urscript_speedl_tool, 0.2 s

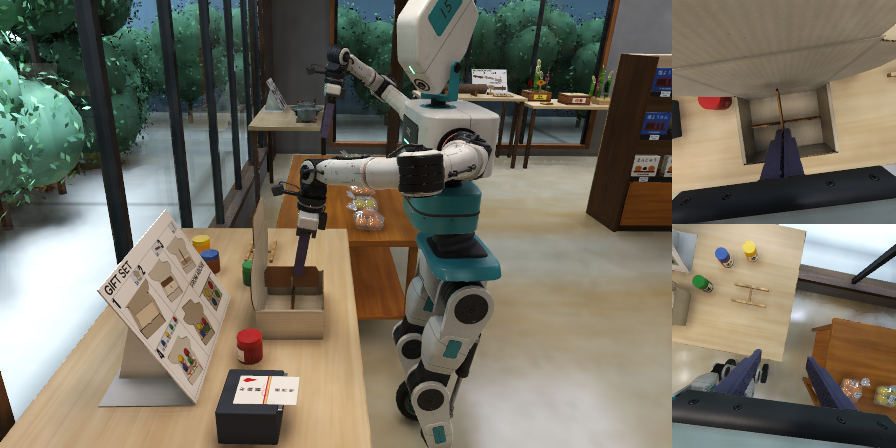R -35 332 1704, -17 98 -1, -6 0 100, 82. L -86 564 1102, -18 98 0, -3 0 100, 2. Base. Camera 703, 1 37 93, 100 -1 0

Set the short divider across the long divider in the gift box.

speedl(in_tool([0.000, 0.000, 0.000, 0.00, 0.00, 0.00]), a=5) # right
rq_move(92) # right
speedl(in_tool([-0.013, 0.002, 0.066, 0.00, 0.00, 0.00]), a=5) # left
rq_move(255) # left
set_base([0.000, 0.000, 0.00])
